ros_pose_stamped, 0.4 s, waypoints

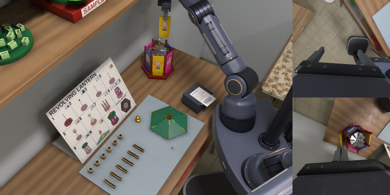R 276 -752 292, 0 1 -100, 23 97 1, 3. L 373 426 374, 0 0 -100, 0 -100 0, 110. Base. Camera 603 616 1257, -11 -64 -76, -99 15 1
right_pose: {position: {x: 0.2757, y: -0.7516, z: 0.2917}, orientation: {x: -0.115, y: -0.993, z: -0.003, w: 0.002}}
right_gripper: {position: 0.0028}
left_pose: {position: {x: 0.3730, y: 0.4262, z: 0.3744}, orientation: {x: -1.000, y: 0.000, z: 0.001, w: 0.000}}
left_gripper: {position: 0.1100}
base: {forward: 0.0000, left: 0.0000, turn_left: 0.000}

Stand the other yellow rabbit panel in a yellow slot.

right_pose: {position: {x: 0.2935, y: -0.7545, z: 0.1966}, orientation: {x: -0.115, y: -0.993, z: -0.001, w: 0.002}}
right_gripper: {position: 0.0000}
left_pose: {position: {x: 0.3730, y: 0.4263, z: 0.3743}, orientation: {x: -1.000, y: 0.000, z: 0.001, w: 0.000}}
base: {forward: 0.0000, left: -0.0001, turn_left: 0.000}
